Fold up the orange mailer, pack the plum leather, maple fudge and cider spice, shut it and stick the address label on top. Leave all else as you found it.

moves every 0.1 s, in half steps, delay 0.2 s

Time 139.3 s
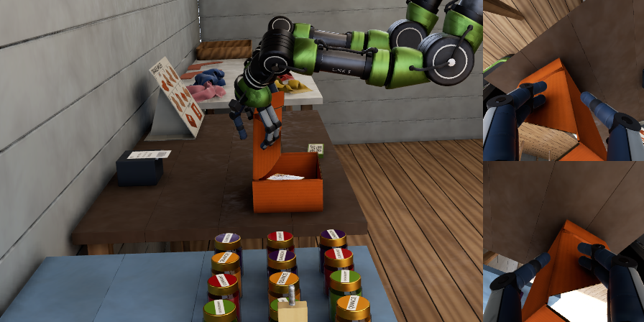C516 R506591683497597475586516549045t500469645i512531646m488531646e609547700 L501591619500597526422484561052t500535645i512467646m488465647e602547589

R551510483504500542500 L553510505506500542500
R555514489502500548500 L556514499504500548500
R554518493502500550500 L554518497504500550500m500502500
R550522496502500550500 L550522498504500550500
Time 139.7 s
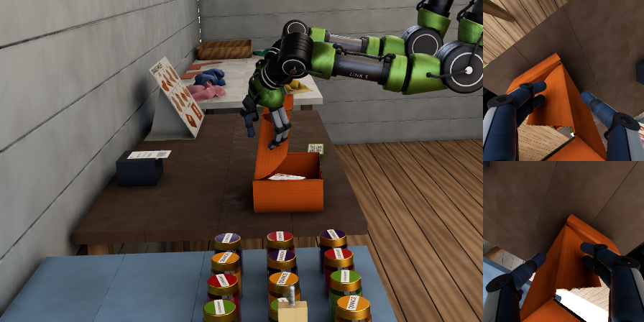C516 R511592678485596476583526550053t500465645i512533646m488536647e621552698 L507592623488595527425473561052t500535646i512466647m488465647e613552589

R548526496505500552500m500498499 L548526496504500550500
R544530496505500552500 L546532496506500550500
R544534496505502552500m500497499 L544536496506500550500
R542536496504502550500m500497500 L542538496506500550500
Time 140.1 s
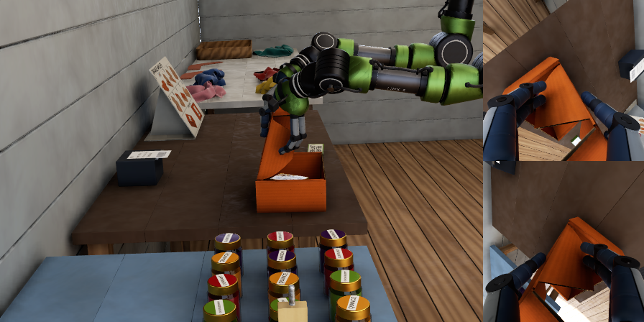C516 R518595677461589476573546551054t500464645i512534646m488537647e639557697 L514594623464589529435454561052t500536646i512466647m488466646e631557588

R540540498504502550500t500503500i500498500m500498500 L540540496504498550500t500499499
R536544499504502550500t500506499i500496499m500496500 L538544495504498550500
R532546499504502550500t500508499i500495499m500495500 L534548495504498550500t500498499
R528546502504502548500t500506499 L528546494504498548500
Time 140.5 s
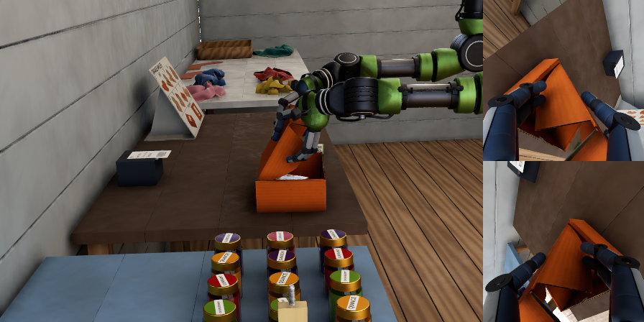C516 R524599676439576478558562552053t500464645i512533646m488535646e654558697 L519599623443576531450437560053t500536646i512466647m488466646e646558587

R521534506503504536500t500503500i500498500m500496500 L520534494503496536500
R513520507502504524500t500501500i500500501m500497500 L509518493502496524500t500499500
Ri500501501m500498500
Rt500501500m500499500 L502502498t500499501
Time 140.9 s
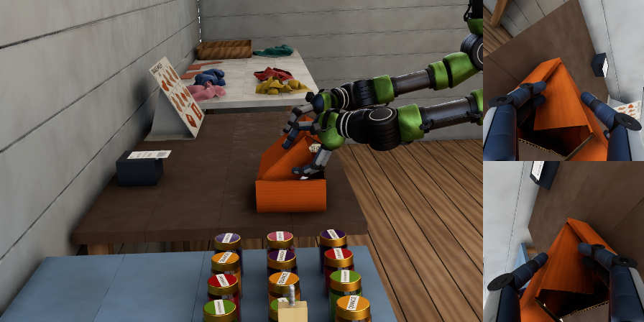C516 R527605676424561478544573553047t500468645i512529645m488535646e660557697 L523605623428561532465427559052t500535645i512466647m488466647e652557586

Rt500501500i500501500
Rt500500501i500501500
hold
R504496502498500498500m500500501
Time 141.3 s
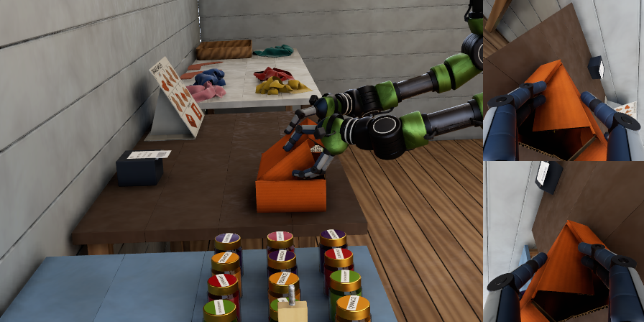C516 R528607677419556480539575553049t500466645i512530646m488534646e660557697 L524606622423555531469424558052t500535646i512466647m488466647e652557586

R523480516492502483500t500501499m500500501 Lm500502500
R547462532487506467500t500500499m500501500
R568438538482508453500t500498499i500502500m500502499
R581422531480510450500t500496500i500504500m500503499
R577418513479512446500t500495500i500507500
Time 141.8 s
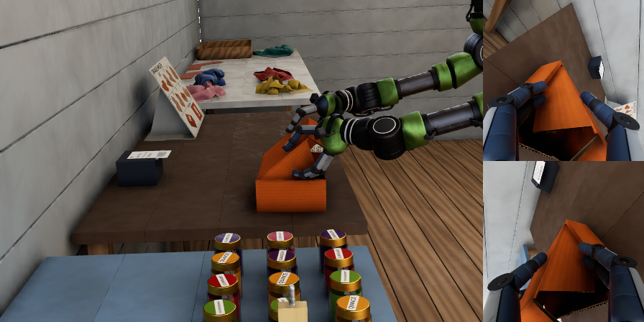C516 R530605678423560479544574551050t500466645i512531646m488535647e663557696 L524606622423555531469424558052t500535646i512466647m488466647e652557586

R563432484477514442500m500502500 Lt500499499
R540452454477514440500
R511474421477514442500 Lm500501500
R483492395480514450500
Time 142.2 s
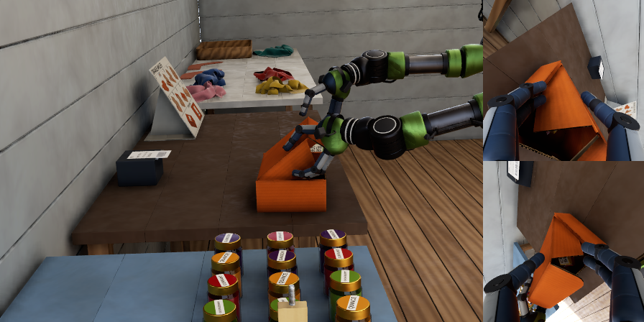C516 R542594681441577475565564542058t500462645i512536646m488538646e672555695 L524606622423555531469424558052t500536646i512466647m488466647e652557586

R465504377487510465500
R457516377
R464528409
R471538446498502496500 L503494494
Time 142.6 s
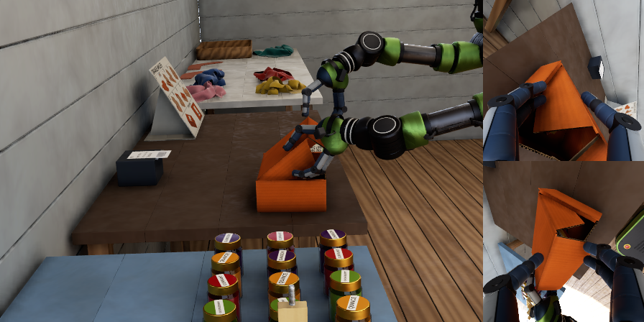C516 R543592667462588470583547531060t500461645i512538646m488538646e664557698 L524606622423555531469424558052t500536645i512466647m488467647e652557586

R476544480497500490500 L508476473498502498500
R476546496497500484500 L514458453495506494500t500498500m500501500
R472546502496500482500 L515446440491512487500m500501500
R474544502497500484500 L514444436484518479500t500500501m500499500
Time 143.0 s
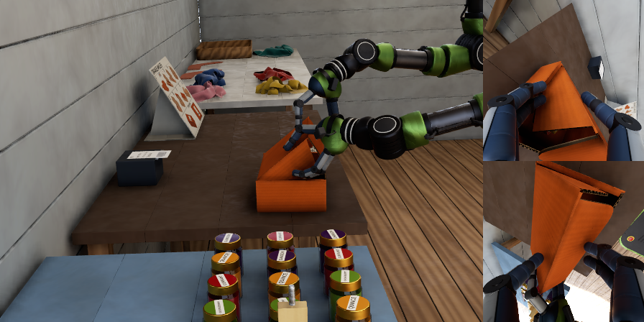C516 R538597656466589469585543529060t500461645i512539646m488538646e656558698 L524606621423556531469425558052t500535645i512466647m488466647e653557586

R486538501499500488500 L514446436480520476500t500501500m500499500
R500534500499500490500i500498501 L514450436477522472500t500501500
R510528499t500501501 L514450436475522470500
R514524499499500494500 L514450436475522470500
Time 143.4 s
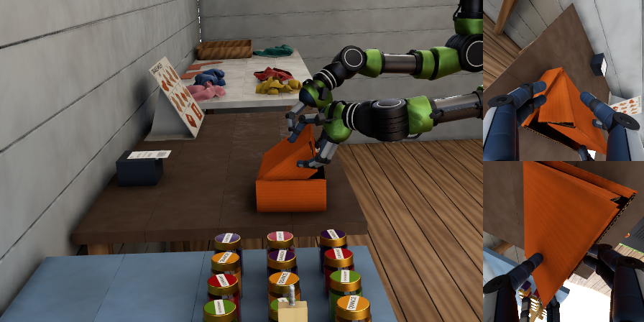C516 R534604656474591468589536529062t500460645i512539646m488538646e649558696 L526598612430563534469431565051t500534646i512466647m488467647e655557587

R514522499499500494500i500498500m500499500 L515448438475522470500
R514522499499500494500t500506499i500495499m500496500 L515452442477520472500
Rt500507499 L510466457484514479500
Ri500494499 L506480473
